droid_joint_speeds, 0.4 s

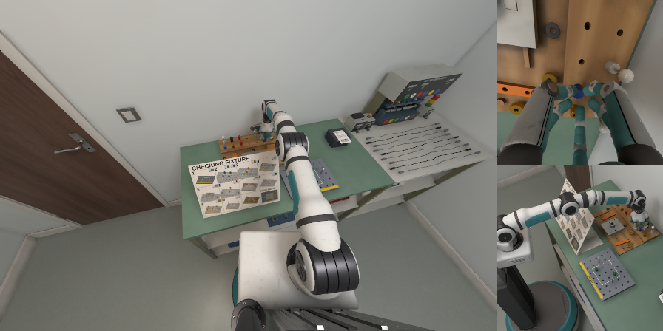R joints -6 78 33 0 62 36, 834 80 69, 12 1 -99, 86 -50 10, 27, tips 0 -22 146, 21 -7 146, 13 17 147, -13 17 147, -21 -7 146. Torso joints 774. Base. Camera 18 188 861, 59 0 -81, 0 -100 0

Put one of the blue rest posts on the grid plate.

[0.00, 0.02, -0.01, 0.00, -0.01, 0.00, 0.82, 0.000, -0.003, 0.001, 0.003, 0.001, 0.000, 0.001, 0.003, 0.000, -0.002, 0.004, 0.002, -0.003, -0.001, 0.000, 0.000, 0.000, 0.000, 0.000]
